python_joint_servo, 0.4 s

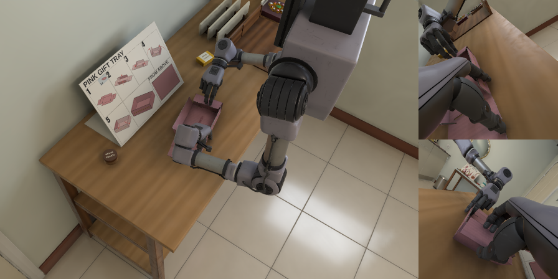R joints -2 14 73 -100 88 70, 335 -122 53, -2 49 -87, -3 87 49, 38, tips 15 20 125, 23 73 126, 5 73 125, -11 40 66, -27 37 59. L joints -12 2 94 -140 87 87, 278 75 16, -6 -2 -100, 1 100 -2, 85, tips 15 4 125, 25 -95 127, 5 -98 125, -11 -41 62, -27 -38 56. Torso joints 561. Base. Camera 10 874 1292, 17 -54 -82, -92 -40 7
right.servo_j([-0.043, 0.237, 1.270, -1.745, 1.535, 1.219])
right.gripper.move(0.038)
right.move_thumb(0.015, 0.020, 0.125)
right.move_index(0.023, 0.073, 0.126)
right.move_middle(0.005, 0.073, 0.125)
right.move_ring(-0.011, 0.040, 0.066)
right.move_little(-0.027, 0.037, 0.059)
left.servo_j([-0.207, 0.028, 1.644, -2.446, 1.524, 1.519])
left.gripper.move(0.085)
left.move_thumb(0.015, 0.004, 0.125)
left.move_index(0.025, -0.095, 0.127)
left.move_middle(0.005, -0.098, 0.125)
left.move_ring(-0.011, -0.041, 0.062)
left.move_little(-0.027, -0.038, 0.056)
torso.move(0.561)
base.move(0.000, 0.000, 0.000)

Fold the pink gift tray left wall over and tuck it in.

right.servo_j([-0.054, 0.196, 1.292, -1.825, 1.509, 1.238])
right.gripper.move(0.017)
right.move_thumb(0.016, 0.035, 0.121)
right.move_index(0.022, 0.065, 0.124)
right.move_middle(0.005, 0.066, 0.124)
right.move_ring(-0.011, 0.040, 0.063)
right.move_little(-0.027, 0.037, 0.057)
left.servo_j([-0.205, 0.026, 1.639, -2.450, 1.522, 1.518])
left.gripper.move(0.088)
left.move_thumb(0.015, 0.005, 0.125)
left.move_index(0.026, -0.100, 0.126)
left.move_middle(0.005, -0.099, 0.125)
left.move_ring(-0.011, -0.040, 0.064)
left.move_little(-0.027, -0.038, 0.057)
